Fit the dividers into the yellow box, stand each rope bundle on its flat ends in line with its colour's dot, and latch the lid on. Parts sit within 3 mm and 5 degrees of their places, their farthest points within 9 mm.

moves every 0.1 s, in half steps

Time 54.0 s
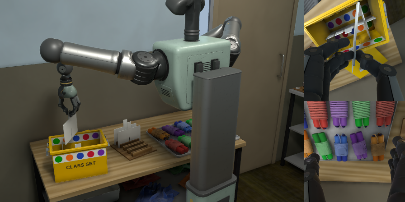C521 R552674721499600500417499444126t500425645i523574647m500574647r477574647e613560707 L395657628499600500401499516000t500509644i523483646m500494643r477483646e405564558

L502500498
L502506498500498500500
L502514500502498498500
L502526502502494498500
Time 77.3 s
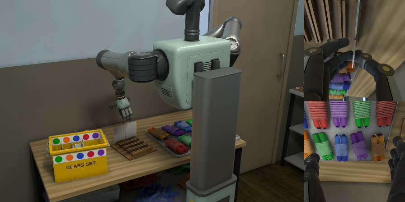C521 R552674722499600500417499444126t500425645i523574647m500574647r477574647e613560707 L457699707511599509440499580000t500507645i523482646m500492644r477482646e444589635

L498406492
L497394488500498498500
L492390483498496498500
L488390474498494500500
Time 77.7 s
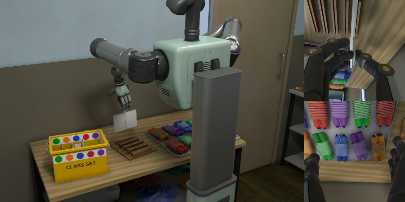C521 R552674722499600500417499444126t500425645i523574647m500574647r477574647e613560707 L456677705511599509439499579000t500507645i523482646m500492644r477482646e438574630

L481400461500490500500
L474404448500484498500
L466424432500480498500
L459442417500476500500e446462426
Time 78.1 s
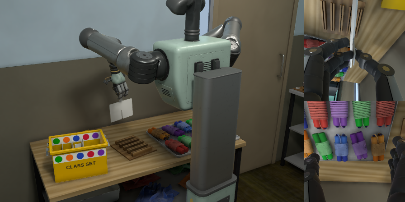C521 R552674722499600500417499444126t500425645i523574647m500574647r477574647e613560707 L451658695510599511430499572000t500507645i523482646m500492644r477482646e428562618

L450460407498472500500e444472416
L449478401498470498500e446488414
L448494399498468498500
L448502397498468500500
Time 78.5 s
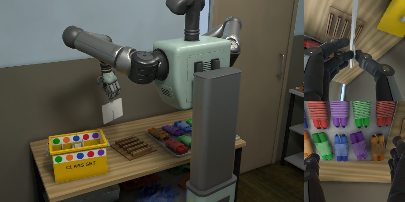C521 R552674721499600500417499444126t500425645i523574647m500574647r477574647e613560707 L440652674507599512416500554000t500507645i523482646m500492644r477482646e415558597

L448504399500470500500
L446502397500468500500
L448502399498468500500e474512403
L451506402498470500500e483510407
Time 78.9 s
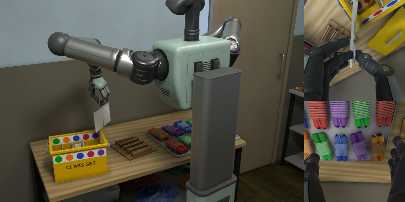C521 R552674721499600500417499444126t500425645i523574647m500574647r477574647e613560707 L428653653504599514405499532000t500507645i523482646m500492644r477482646e407561575

L456510414500474500500
L463514428500478500500
L477514452498486500500
L488512474498492500500
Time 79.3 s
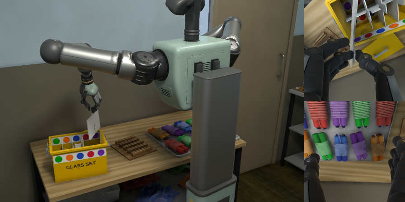C521 R552674721499600500417499444126t500425645i523574647m500574647r477574647e613560707 L420656637502599514401499517000t500507645i523482646m500492644r477482646e405565558

L495506489
L502500498
hold
hold
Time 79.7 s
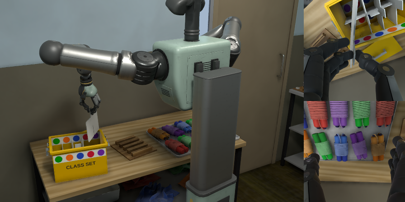C521 R552674722499600500417499444126t500425645i523574647m500574647r477574647e613560707 L420657636502599514401499515000t500507645i523482646m500492644r477482646e405566557

hold
hold
L502498500
hold
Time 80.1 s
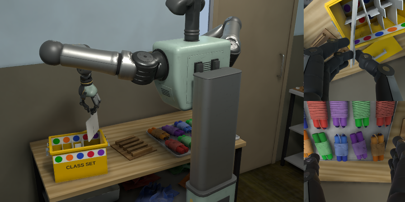C521 R552674721499600500417499444126t500425645i523574647m500574647r477574647e613560707 L420657636501599514401499515000t500507645i523482646m500492644r477482646e405566557

hold
hold
L504502499501498506500
L504508499502498510500
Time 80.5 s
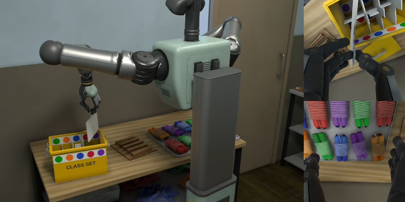C521 R552674721499600500417499444126t500425645i523574647m500574647r477574647e613560707 L420657637500599514401498515000t500507645i523482646m500492644r477482646e405566558

L504518499500498510500
L502528500500498510500
L502526500
L502520498
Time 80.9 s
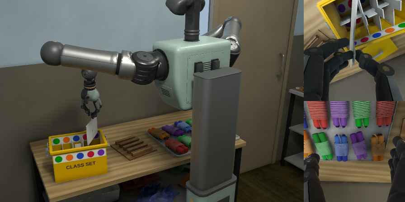C521 R552674722499600500417499444126t500425645i523574647m500574647r477574647e613560707 L420663637493599514401491514000t500507645i523482646m500492644r477482646e404567560

L501510496
hold
L502498498
hold
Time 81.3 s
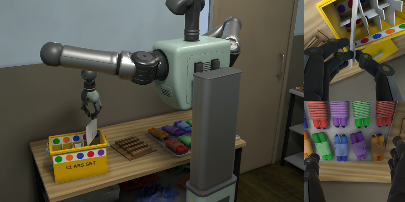C521 R552674721499600500417499444126t500425645i523574647m500574647r477574647e613560707 L420664637493599515401491514000t500507645i523482646m500492644r477482646e404568560

hold
L502504500500496500500
L502510500500488500500
L502514500500478502500
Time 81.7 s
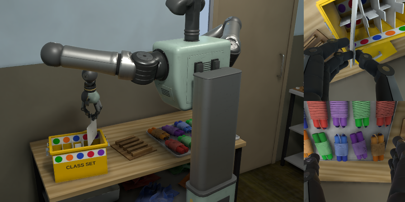C521 R552674721499600500417499444126t500425645i523574647m500574647r477574647e613560707 L420666637492599514401491508000t500507645i523482646m500492644r477482646e404568561

L502518498502468502500e500502518
L502520498502464500500
L502518498500464500500
L502520500500466500500
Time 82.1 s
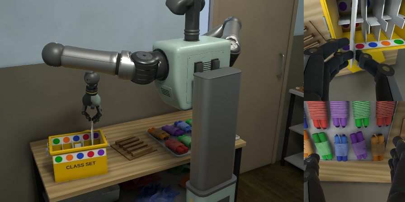C521 R552674721499600500417499444126t500425645i523574647m500574647r477574647e613560707 L420670637488599512402491482000t500507645i523482646m500492643r477482646e404569565

L502520500500470500500
L502522498500478500500
L501520496500490500500
L501514496500496500500
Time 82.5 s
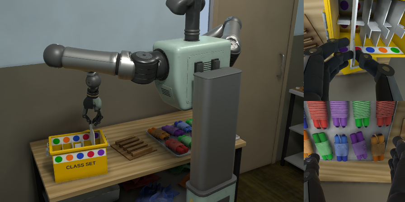C521 R552674721499600500417499444126t500425645i523574647m500574647r477574647e613560707 L420674637487599511406491468000t500507645i523482646m500492643r477482646e404571568

hold
hold
hold
L502504498
L503510497
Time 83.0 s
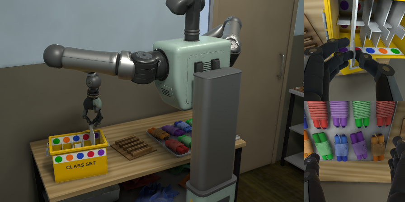C521 R552674721499600500417499444126t500425645i523574647m500574647r477574647e613560707 L420675637487599511406491468000t500507645i523482646m500492643r477482646e404572569

L503520497
L502528498
L502528498
L502524498
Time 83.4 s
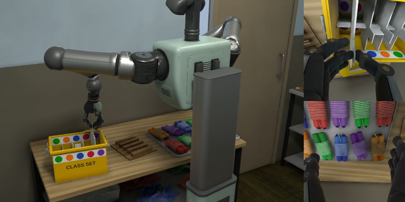C521 R552674721499600500417499444126t500425645i523574647m500574647r477574647e613560707 L420680637487599510406491468000t500507645i523482646m500493643r477482646e404574570

L502514498
L502506498
hold
hold
L500514498e502500510
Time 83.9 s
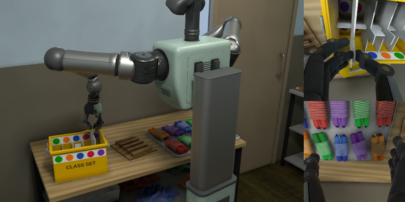C521 R552674721499600500417499444126t500425645i523574647m500574647r477574647e613560707 L421681637487599510406491468000t500507645i523482646m500493643r477482646e404575570

L499530496500502498500
L499550496
L497566495500500498500
L499570494
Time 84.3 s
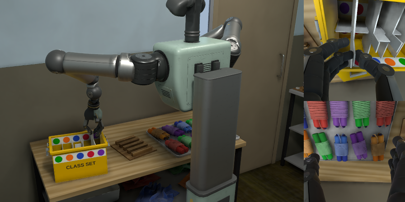C521 R552674721499600500417499444126t500425645i523574647m500574647r477574647e613560707 L420691637488599510406492468000t500507645i523482646m500492643r477482646e404579573

L499558496
L502542498e502532508
L501528496e500528498
L501514496e500516498
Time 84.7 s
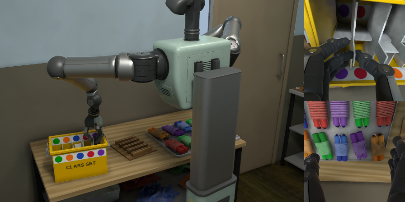C521 R552674722499600500417499444126t500425645i523574647m500574647r477574647e613559707 L420699637488599510406492468000t500507645i523482646m500492643r477482646e404586574

hold
hold
hold
Lt500501499m500513494
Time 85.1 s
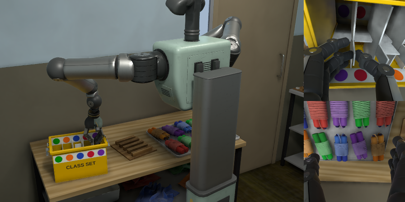C521 R552674721499600500417499444126t500425645i523574647m500574647r477574647e613560707 L420701637488599510406492468000t500507645i523482646m500492643r477482646e404586574

L502498498t500500499m500504498
L500492498t500499500m500499500
L500480498t500498500i500499500r500499500
L502456498t500499500i500498500m500499500r500498500
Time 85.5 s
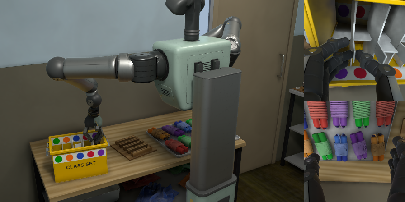C521 R552674722499600500417499444126t500425645i523574647m500574647r477574647e613560707 L420698636488599510406492468001t500509646i523482646m500491644r477482646e404586573

L502438498m500499500
L502442500t500503499i500496500m500497500r500496500
L502460498t500508499i500495500m500493501r500495500
L502480500t500510499i500496500m500493502r500496500
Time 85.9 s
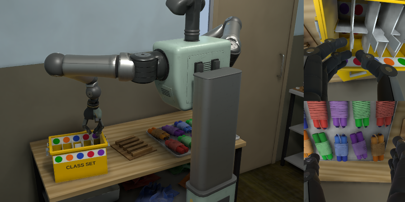C521 R552674721499600500417499444126t500425645i523574647m500574647r477574647e613560707 L420687636488599510406492468008t500513645i523478646m500487644r477478646e403581570

Lt500508500i500499500r500499500
Li500501500m500497502r500501500
Li500502500r500502500
Li500503500r500503500
Li500503500r500503500
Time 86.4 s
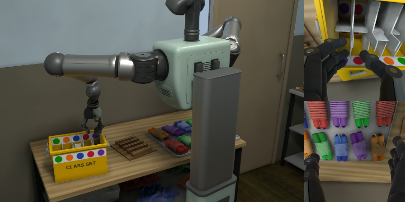C521 R552674721499600500417499444126t500425645i523574647m500574647r477574647e613560707 L420687637488599510406492468019t500519645i523479646m500482646r477479646e404581570

L502498498500506498500t500496500m500503500
L500498498498514498500t500495500i500504500m500505500r500504500
L500498498496524499500t500495500i500504500r500504500
L500500498496534499500t500495500i500504500m500505500r500504500
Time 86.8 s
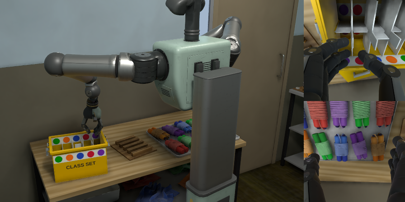C521 R552674721499600500417499444126t500425645i523574647m500574647r477574647e613560707 L420687637490599509403492478011t500515645i523482646m500486646r477482646e404580570

L500500500496538499500t500495500i500504500m500505500r500504500e501490506
L500500500496538499500t500495500i500504500m500505500r500504500
L500498500496538499500t500495500i500504500m500505500r500504500
L500500500496536499500t500495500i500505500m500505500r500505500
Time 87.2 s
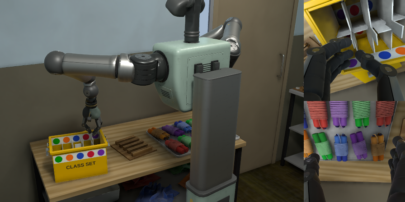C521 R552674721499600500417499444126t500425645i523574647m500574647r477574647e613560707 L420687637494599508401493507001t500510645i523487646m500491647r477487646e404579570

L502502498494536499500t500496500i500505500m500505500r500505500
L502500498494538499500i500505500r500505500
L500500500496538499500i500505500r500505500
L500500500495538497500i500505500m500503499r500505500
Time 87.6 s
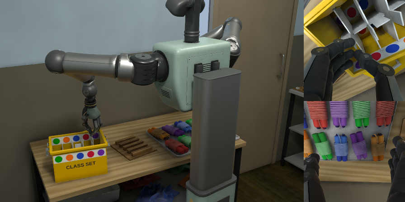C521 R552674721499600500417499444126t500425645i523574647m500574647r477574647e613560707 L420688637497600505407495535000t500508646i523492647m500493648r477492647e404578572

L500500500493538497500t500495498i500501499m500504498r500501499
L500500500494538499500t500494497i500500499r500500499
L502500500496534499500t500495498
L500500498498528498500t500495498e499506506
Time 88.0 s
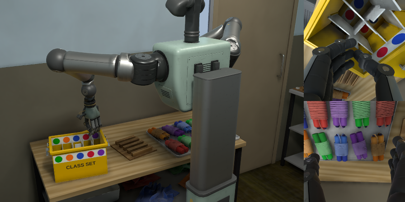C521 R552674721499600500417499444126t500425645i523574647m500574647r477574647e613560707 L420688637499600501420499560000t500507645i523494646m500493647r477494646e404578575

L500498498498520500500
hold
hold
Lt500496498
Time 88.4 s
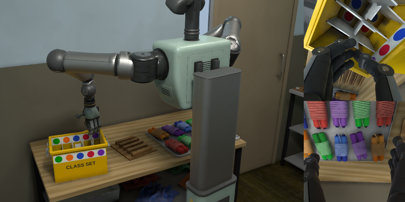C521 R552674721499600500417499444126t500425645i523574647m500574647r477574647e613559708 L419688637499600500426499567000t500506645i523494646m500493647r477494646e404578576

Lt500497498
L502506500
L502518500500500498500
L502530498
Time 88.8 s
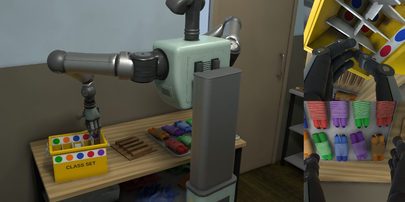C521 R552674721499600500417499444126t500425645i523574647m500574647r477574647e613559707 L420690637500600500426500567000t500507645i523494646m500493647r477494646e404579577

L500538498
L500542498
L502536498m500503499
L502530498
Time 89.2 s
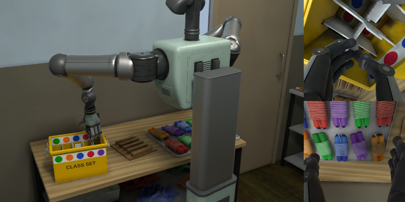C521 R552674721499600500417499444126t500425645i523574647m500574647r477574647e613559707 L420699638500600500426500567000t500507645i523494646m500493647r477494646e405584579

L502522498t500487493i500505498m500508496r500505498
L501516496t500478487i500511495m500514494r500511495
Lt500473483i500513494m500518493r500513494
hold
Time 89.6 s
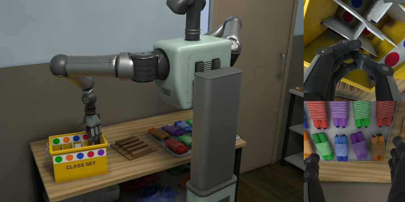C521 R552674721499600500417499444126t500425645i523574647m500574647r477574647e612559708 L420700638500600500426500567000t500503643i523504641m500492646r477504641e405585579

Lt500476485i500504498r500504498
hold
L501506494
L501490494
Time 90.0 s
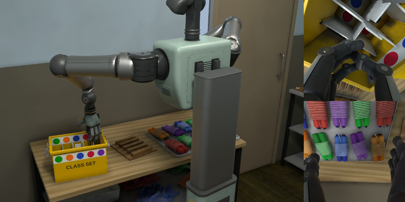C521 R552674721499600500417499444126t500425645i523574647m500574647r477574647e612559708 L419699638500600500426500567000t500501642i523506640m500490647r477506640e405584579

L496466491
L483438489m500522490
L465440483t500490493i500496502m500519492r500496502
L446470477t500498498i500493504m500515494r500493504
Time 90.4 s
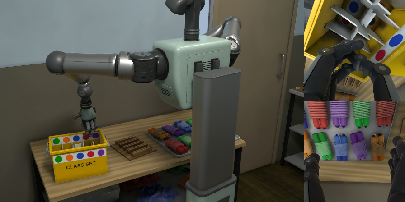C521 R552674721499600500417499444126t500425645i523574647m500574647r477574647e613559707 L414689635500600500426500567000t500496640i523505641m500487649r477505641e404580574

L444508480t500503500i500491505m500513496r500491505
L464538488t500506502i500491504m500509497r500491504
L485550495t500506502m500507498
L496546499e503516522
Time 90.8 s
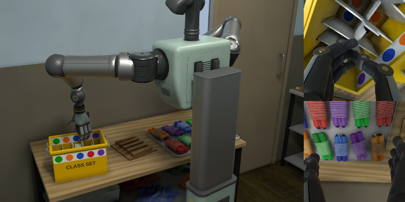C521 R552674721499600500417499444126t500425645i523574647m500574647r477574647e613559707 L407697633501600500426501567000t500501641i523496645m500489649r477496645e404582572

L501540496t500495497i500503499m500512495r500503499e502516520
L499528496t500485491i500509496m500518492r500509496
L499516496t500480487i500512494m500521490r500512494
hold
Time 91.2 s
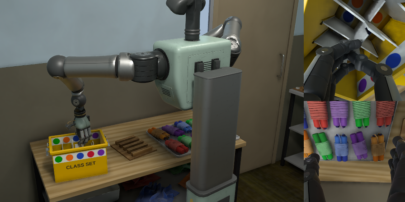C521 R552674721499600500417499444126t500425645i523574647m500574647r477574647e613559707 L407701633501600500426501567000t500497639i523502642m500489649r477502642e404584574

L499506496t500484490i500505498m500522490r500505498
Lm500524490r500501500
Lt500485491
L499496496
L499480496t500485490m500525489
